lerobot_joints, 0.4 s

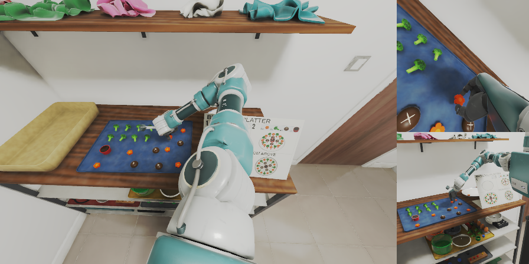R joints 57 94 -93 111 36 -66 114, 356 -529 45, -1 -1 -100, 31 -95 0, 12, tips 15 28 124, 16 66 125, 7 44 67, -10 40 60, -21 40 54. Torso joints 783. Base. Head -76 48. Camera 71 -83 643, 16 -65 -75, -97 -24 0
{"j1.pos": 57.2, "j2.pos": 93.6, "j3.pos": -92.9, "j4.pos": 111.3, "j5.pos": 36.2, "j6.pos": -66.4, "j7.pos": 113.9, "grip.pos": 12, "thumb_x.pos": 15.0, "thumb_y.pos": 28.1, "thumb_z.pos": 124.2, "index_x.pos": 15.7, "index_y.pos": 66.3, "index_z.pos": 125.4, "middle_x.pos": 6.7, "middle_y.pos": 43.8, "middle_z.pos": 66.7, "ring_x.pos": -10.1, "ring_y.pos": 40.4, "ring_z.pos": 59.7, "little_x.pos": -21.0, "little_y.pos": 40.3, "little_z.pos": 53.9, "t1.pos": 783.2, "forward.pos": 0.0, "left.pos": 0.0, "turn_left.pos": 0.0, "pan.pos": -75.9, "tilt.pos": 48.0}

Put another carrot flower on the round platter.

{"j1.pos": 64.8, "j2.pos": 105.0, "j3.pos": -91.2, "j4.pos": 114.0, "j5.pos": 44.5, "j6.pos": -68.3, "j7.pos": 103.5, "grip.pos": 0, "thumb_x.pos": 16.0, "thumb_y.pos": 32.7, "thumb_z.pos": 123.1, "index_x.pos": 15.8, "index_y.pos": 61.3, "index_z.pos": 124.3, "middle_x.pos": 6.6, "middle_y.pos": 43.7, "middle_z.pos": 65.5, "ring_x.pos": -10.0, "ring_y.pos": 41.4, "ring_z.pos": 58.1, "little_x.pos": -21.2, "little_y.pos": 41.3, "little_z.pos": 52.6, "t1.pos": 781.1, "forward.pos": 0.2, "left.pos": 0.0, "turn_left.pos": 0.0, "pan.pos": -75.9, "tilt.pos": 48.0}
